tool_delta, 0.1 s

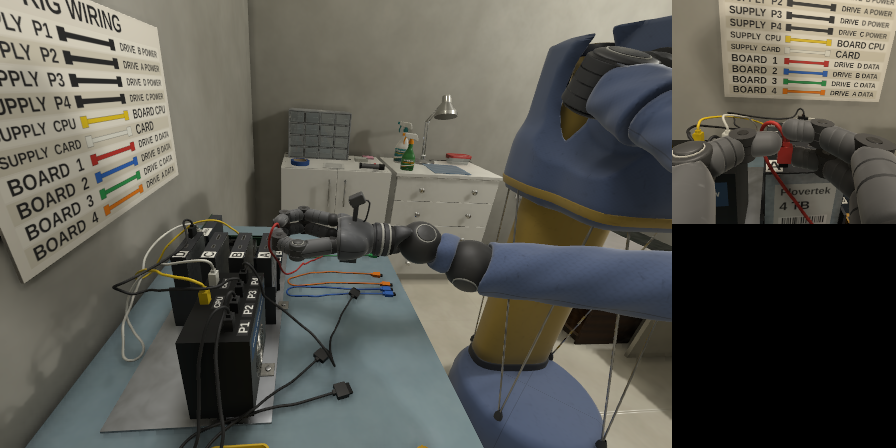R -94 236 480, -100 -2 0, 0 1 100, 3, tips 0 -14 158, 15 7 159, -15 16 161. Base. Camera 1231, 3 41 91, 100 -7 0

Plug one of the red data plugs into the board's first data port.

R496515523501501500497t500508496i500495497m500492496 B500500500
